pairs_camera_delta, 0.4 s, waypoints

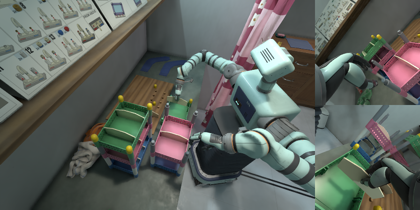R 146 -41 1110, -7 70 71, -32 66 -68, 0, tips 13 32 104, 20 44 106, 5 44 105. L 159 157 590, -31 56 77, 89 46 2, 38, tips 12 -14 104, 20 -65 105, 6 -65 105. Base. Camera 935, 3 -65 -76

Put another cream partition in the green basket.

R: position x=+21 y=+10 z=+16 rotation rx=-0.1 ry=+0.3 rz=-0.6 thumb thumb_x=+1 thumb_y=+10 thumb_z=-3 index index_x=-1 index_y=-6 index_z=-2 middle middle_x=+0 middle_y=-5 middle_z=-2 | L: position x=-1 y=+0 z=+0 grip=+1 thumb thumb_x=+0 thumb_y=+0 thumb_z=+0 index index_x=+0 index_y=+0 index_z=+0 middle middle_x=+0 middle_y=+0 middle_z=+0 | base forward=+0 left=+0 turn_left=+0.0
